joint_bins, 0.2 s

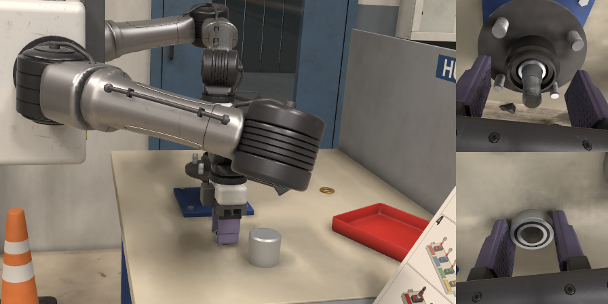R joints 86 45 -109 135 73 -77 92, 341 -163 19, 0 0 -100, 0 -100 0, 41. L joints 100 22 -101 125 94 -79 102, 356 26 127, 0 0 -100, 0 -100 0, 78. Torso joints 295. Base. Camera 89 -1163 471, 23 93 -28, 97 -23 6

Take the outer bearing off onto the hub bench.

128 128 128 128 128 128 128 86 122 127 122 127 119 131 129 211 128 128 128 128
